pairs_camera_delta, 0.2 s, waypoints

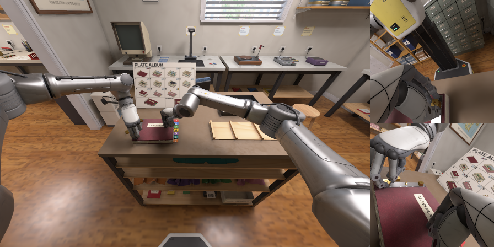R -107 17 685, -19 73 66, -63 -60 48, 0, tips 22 48 87, 18 54 135, 7 47 80, -11 44 72. L -258 53 634, 1 73 68, -51 -58 64, 12, tips 16 -35 135, 26 -63 135, 6 -63 135, -11 -47 60. Base. Head 0 42. Camera 516, 0 -74 -67

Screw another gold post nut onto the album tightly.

R: position x=+1 y=+6 z=+5 rotation rx=-0.4 ry=+0.2 rz=-0.2 thumb thumb_x=+0 thumb_y=+0 thumb_z=+1 index index_x=-2 index_y=+8 index_z=+1 middle middle_x=-1 middle_y=+0 middle_z=-1 ring ring_x=+0 ring_y=+0 ring_z=+0 | L: position x=+0 y=+0 z=+0 rotation rx=-0.1 ry=+21.6 rz=+20.8 grip=-12 thumb thumb_x=-1 thumb_y=-12 thumb_z=-4 index index_x=-1 index_y=+6 index_z=-2 middle middle_x=+0 middle_y=+6 middle_z=-3 ring ring_x=+0 ring_y=+0 ring_z=+0 | base forward=+0 left=+0 turn_left=+0.0 | head pan=+0.2 tilt=+0.1
